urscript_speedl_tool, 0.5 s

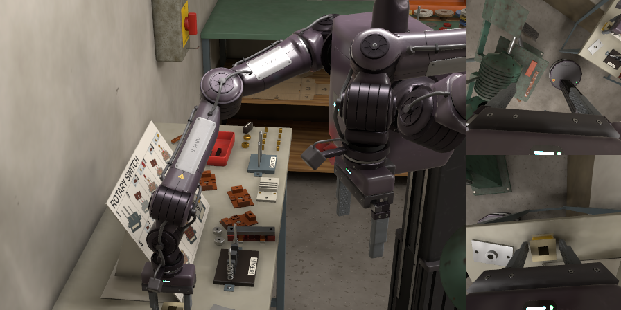R -156 1041 1207, 0 100 0, -99 0 12, 62. L 185 622 912, 0 100 0, -27 0 96, 110. Base. Camera 1068, -1 47 88, 100 2 0

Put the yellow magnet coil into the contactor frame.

speedl(in_tool([-0.001, -0.001, 0.001, 0.00, 0.00, 0.02]), a=5) # right
rq_move(151) # right
speedl(in_tool([0.000, 0.000, 0.000, 0.00, 0.00, 0.00]), a=5) # left
rq_move(0) # left
set_base([0.000, 0.000, 0.000])
